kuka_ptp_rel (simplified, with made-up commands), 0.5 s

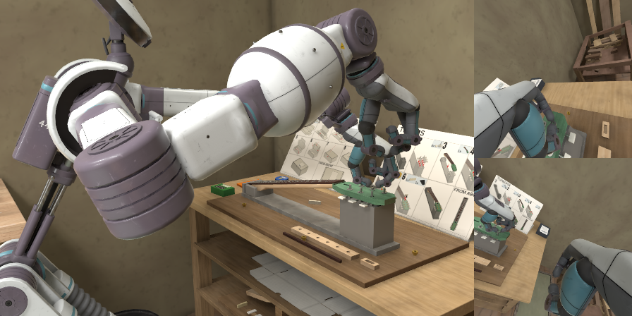R joints 149 97 -99 121 83 -77 25, 562 -522 347, -1 0 -100, 100 0 -1, 6, tips 24 39 134, 26 77 135, 9 54 93. L joints 111 10 -83 93 54 -72 51, 730 -247 190, 1 0 -100, -83 56 0, 0, tips 24 -43 133, 27 -72 136, 9 -55 82. Torso joints 426. Base. Camera -19 -1274 566, 33 92 -23, 94 -35 -4

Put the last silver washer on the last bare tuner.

R: PTP_REL {A1 -0.01, A2 -0.08, A3 -0.01, A4 0.03, A5 -0.04, A6 -0.02, A7 0.09}
L: PTP_REL {A1 -0.11, A2 0.19, A3 0.14, A4 -0.13, A5 0.37, A6 0.46, A7 -1.00}
L: GRIP(0.0)
L: SET_thumb({thumb_x -0.6, thumb_y 1.9, thumb_z 0.8})
L: SET_middle({middle_x 0.0, middle_y 0.0, middle_z 2.1})
